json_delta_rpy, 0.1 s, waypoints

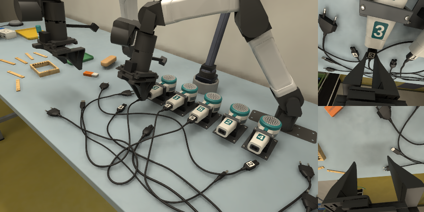R 331 -362 959, 8 0 -100, 1 100 0, 75. L 272 -106 902, 28 -4 -96, 12 99 -1, 19. Camera 755 257 1269, -71 -44 -55, -56 83 6

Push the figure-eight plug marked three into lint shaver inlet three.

{"right": {"position": {"x": -0.1, "y": 0.2, "z": 0.1}, "rotation": {"roll": 0.3, "pitch": 0.3, "yaw": -0.3}}, "left": {"position": {"x": 0.1, "y": -0.3, "z": 0.3}, "rotation": {"roll": -0.3, "pitch": -0.2, "yaw": 0.1}, "grip": 0.12}}
